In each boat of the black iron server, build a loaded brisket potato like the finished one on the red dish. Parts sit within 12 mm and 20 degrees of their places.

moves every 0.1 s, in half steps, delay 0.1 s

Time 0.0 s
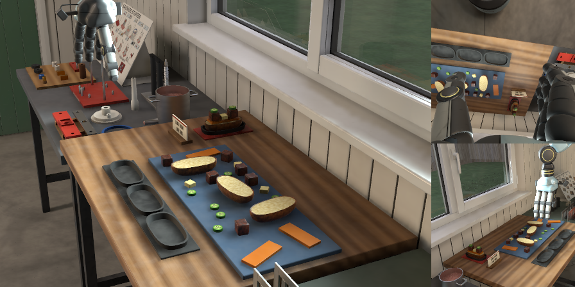C525 R424614632500600501451499587152t500408676i530590678m500590678r470590678e365484552

hold
B505500500
B518500500
B531500500
B536500500
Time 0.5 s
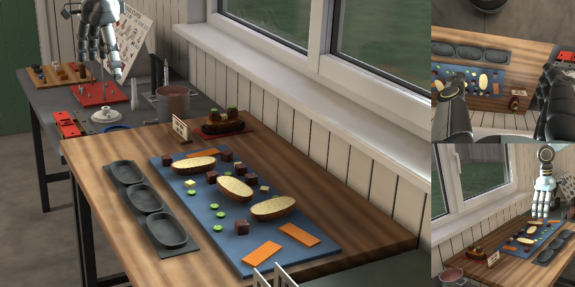C525 R428614635500600501451499587152t500408676i530590678m500590678r470590678e368484554

B530500500
B515500500
hold
hold
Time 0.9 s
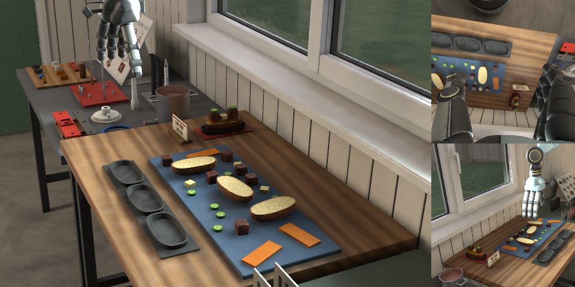C525 R437614640500600501451499587152t500408676i530590678m500590678r470590678e378484560

hold
hold
R512512497t500503500i500497500m500497500r500497500
R523528495500502500500t500506500i500494500m500494500r500494500
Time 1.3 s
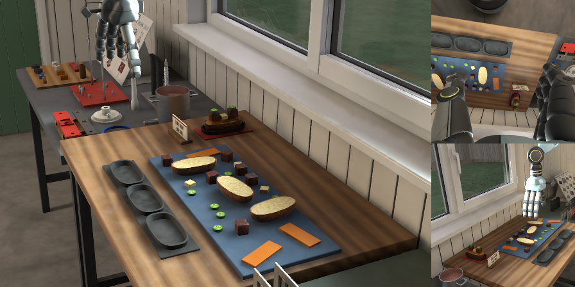C525 R438615640500600501451499587152t500408676i530590678m500590678r470590678e379484560

R539548493500504500500t500509500i500491500m500491500r500491500
R548558493500504500500t500510500i500490500m500490500r500490500
R551564490500504500500t500510499i500490499m500490499r500490499
R557568489500504500500t500508499i500489499m500489499r500489499
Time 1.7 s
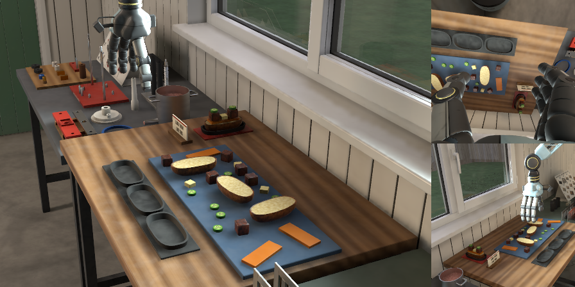C525 R446625638500600500453499588137t500418677i530579679m500579679r470579679e385489563

R559572489500504500500t500507500i500489500m500489500r500489500
R561574488500504498500t500506500i500489500m500489500r500489500
R561574490502504498500t500507500i500489500m500489500r500489500
R559574489502504498500t500508500i500489500m500489500r500489500
